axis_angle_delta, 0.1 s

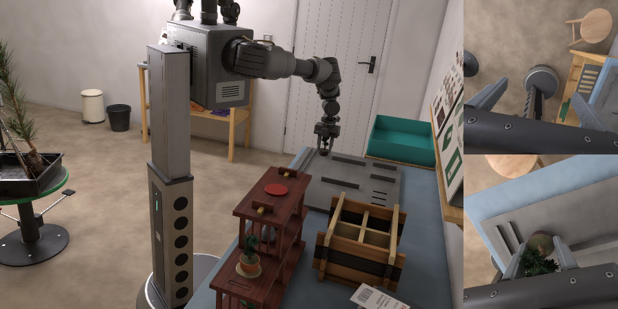R 618 -117 49, 0 0 -100, 51 -86 0, 43. L 360 360 424, 0 0 -100, 50 -87 0, 110. Base. Camera -647 -1294 732, 49 77 -40, 85 -52 4

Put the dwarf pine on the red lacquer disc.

right position: -0.1 -0.4 2.0; rotation: -0.02 0.05 1.00 0.5; gripper: 3.3
base: 0.0 0.0 0.0
